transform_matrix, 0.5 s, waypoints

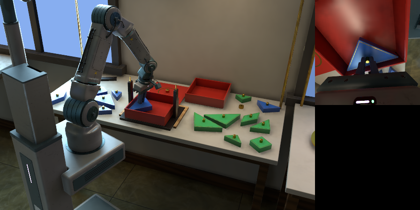R 481 60 70, -1 22 -98, -100 -5 0, 13. Base. Camera -656 -989 939, 67 55 -50, 64 -77 0
matrix: 0.044 -0.999 -0.010 0.481 -0.974 -0.045 0.222 0.060 -0.222 0.000 -0.975 0.070; gripper: 0.013
base: 0.000 0.000 0.000

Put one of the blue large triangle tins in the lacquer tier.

matrix: 0.044 -0.999 -0.009 0.481 -0.974 -0.045 0.221 0.060 -0.222 -0.001 -0.975 0.066; gripper: 0.000
